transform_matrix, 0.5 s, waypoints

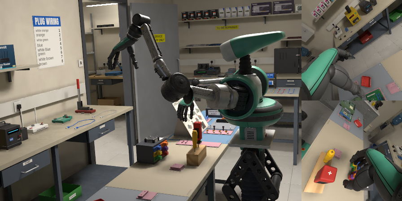R 385 -269 252, 2 1 -100, 24 97 2, 55, tips 15 14 125, 21 84 126, 4 84 125, -12 86 122, -28 87 109. L 482 331 624, 0 -1 -100, -100 1 0, 96, tips 15 12 123, 21 -106 124, 4 -106 125, -13 -107 122, -28 -104 102. Base. Camera -283 1816 763, 39 -90 -18, -92 -39 -6
right matrix: -0.971 0.238 0.019 0.385 0.238 0.971 0.011 -0.269 -0.016 0.015 -1.000 0.252; gripper: 0.055; thumb: 0.015 0.014 0.125; index: 0.021 0.084 0.126; middle: 0.004 0.084 0.125; ring: -0.012 0.086 0.122; little: -0.028 0.087 0.109
left matrix: -0.009 -1.000 -0.001 0.482 -1.000 0.009 -0.005 0.331 0.005 0.001 -1.000 0.624; gripper: 0.096; thumb: 0.015 0.012 0.123; index: 0.021 -0.106 0.124; middle: 0.004 -0.106 0.125; ring: -0.013 -0.107 0.122; little: -0.028 -0.104 0.102
base: 0.000 0.000 0.000

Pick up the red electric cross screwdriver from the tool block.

right matrix: -1.000 -0.004 0.006 0.337 -0.004 1.000 -0.004 -0.283 -0.006 -0.004 -1.000 0.272; gripper: 0.060; thumb: 0.015 0.009 0.125; index: 0.021 0.083 0.126
left matrix: 0.000 -1.000 -0.001 0.483 -1.000 0.000 0.000 0.331 0.000 0.001 -1.000 0.624
